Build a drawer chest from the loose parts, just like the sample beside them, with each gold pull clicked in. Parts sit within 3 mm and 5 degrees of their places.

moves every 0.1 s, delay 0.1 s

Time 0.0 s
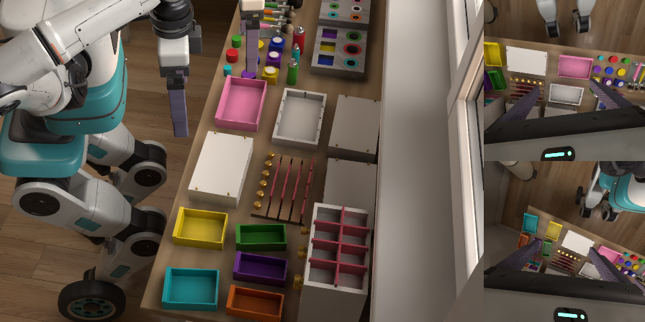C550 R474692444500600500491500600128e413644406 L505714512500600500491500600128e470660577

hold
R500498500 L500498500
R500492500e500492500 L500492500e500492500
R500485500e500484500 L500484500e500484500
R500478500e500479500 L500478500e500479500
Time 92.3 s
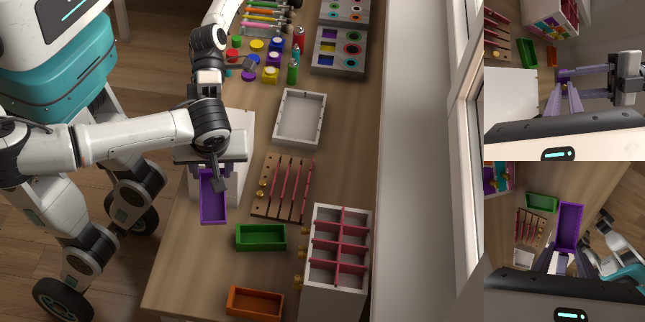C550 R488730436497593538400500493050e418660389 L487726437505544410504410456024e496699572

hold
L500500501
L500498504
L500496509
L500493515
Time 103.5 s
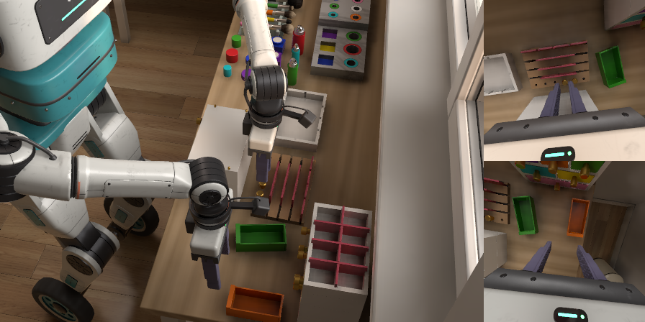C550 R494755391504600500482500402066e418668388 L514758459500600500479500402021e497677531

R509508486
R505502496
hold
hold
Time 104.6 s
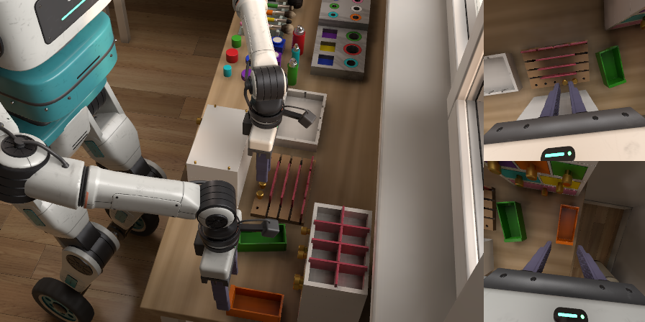C550 R496758388505600499483500401066e420671390 L514758459500600500479500402021e497677531

R501510500 L500508500
R501515500 L500512500
R501519500 L500514500
R501519499 L500514500
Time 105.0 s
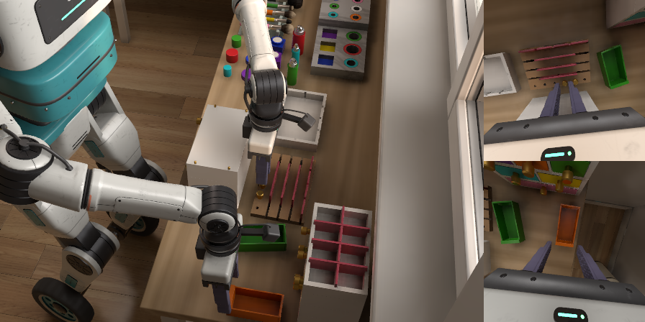C550 R497763388505600499483500401066e422674391 L514762459500600500479500402021e496679530

R501518500 L500512500
R501514500 L500509500
R500509500 L501506500
R500504499
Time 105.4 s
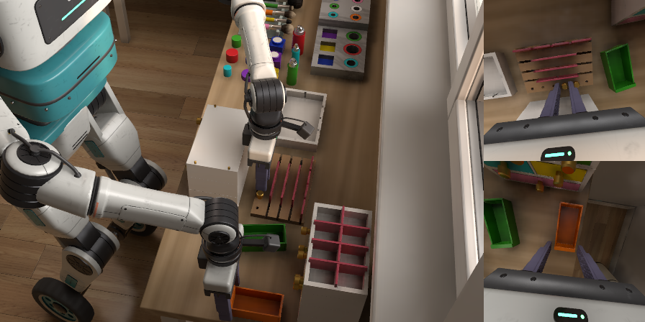C550 R497770388505600499483500401066e423677392 L514767459500600500479500402021e496682530

L500501500
R500501500
R500500500500500500460
R500500500500500500460
R500500500500500500460
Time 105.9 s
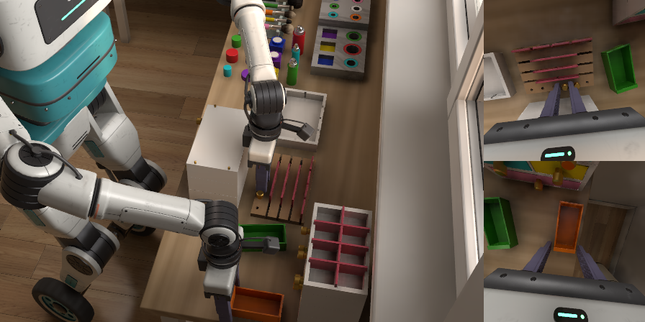C550 R497770387505600499483500401066e423678392 L514767459500600500479500402021e496682530

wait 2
R500500500500500500460
R500500500500500500490 L500500500500500500478
R500500500500500500490
R500500500500500500490
hold
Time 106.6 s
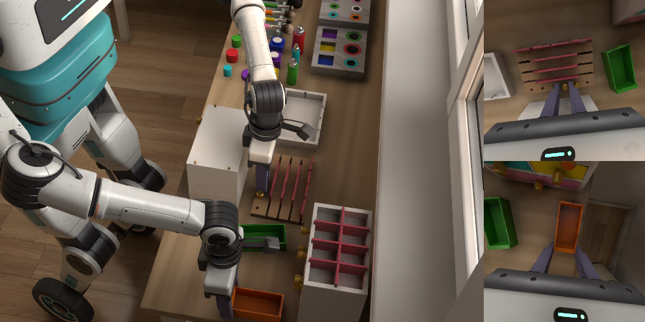C550 R497770387505600499483500401050e423678392 L514767459500600500479500402021e496682530

hold
hold
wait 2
R500498500 L500498500
R500494500 L500495500
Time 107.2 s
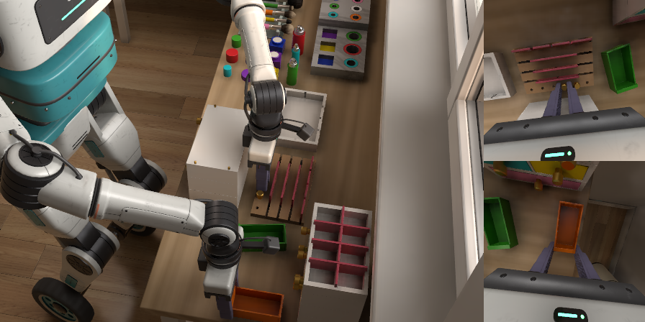C550 R497770387505600499483500401050e423678392 L514767459500600500479500402014e496682530

R500486502501502500500 L500488500
R500479505502504500500 L500481499499500500500
R498475514504511501500 L499474497495499500500
R495474524506518502500 L497469495490497500500
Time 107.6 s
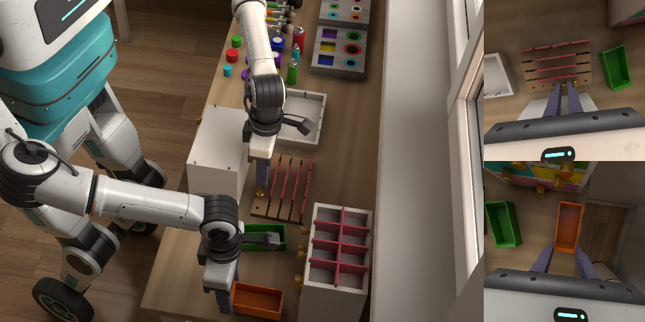C550 R497764389505600501478502402050e421673391 L514761458500600498480498402014e498678533

R494473532508524503500 L496463491482495500500
R493474536509527504500 L495459487475494500500
R493475538510529505500 L492458487473494501500
R493474538510529506500e496487498 L489460488473494502500
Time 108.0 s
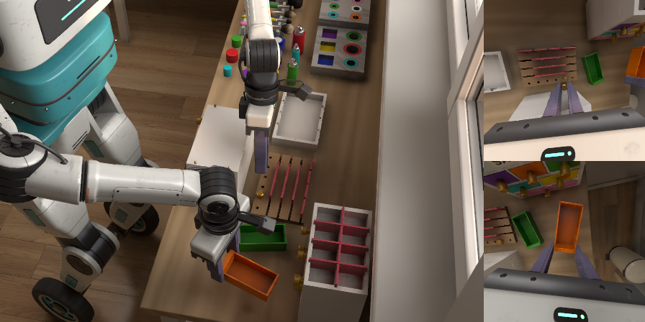C550 R494752403503599511444511418050e419668389 L512744454503595469487469406014e502674552

R493474538510529507500e497487499 L483464490473494502500
R493474539510529508500e498486500 L476469492473495502500
R493474538509529509500e500488501 L468475494473495503500
R493474537509528510500 L463479495473496504500
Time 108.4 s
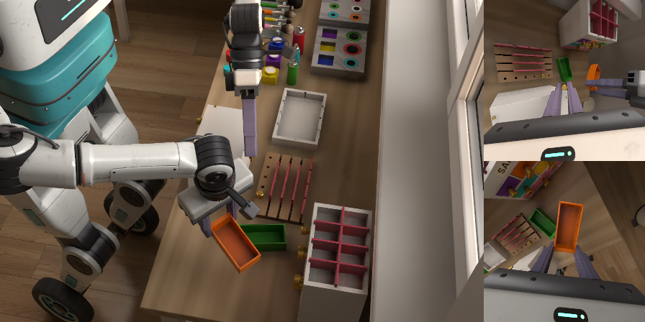C550 R491741420500597525413512452050e418662388 L504729450506575434495434425014e502678572

R493476535508526510500 L462484495474497504500
R495479531507523509500 L467487493477497503500
R496486522505516507500 L477494489484498502500e490532506
R498492512503509504500 L488501486491499501500
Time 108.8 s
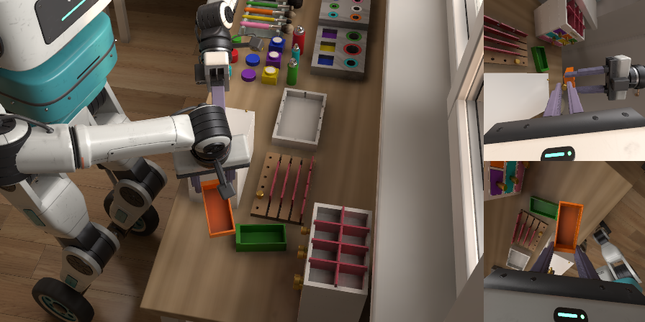C550 R488731434498594535401502488050e418658389 L489723447507547412502412453014e497693580

L496503488496500501500
L500503493
R500500500
hold
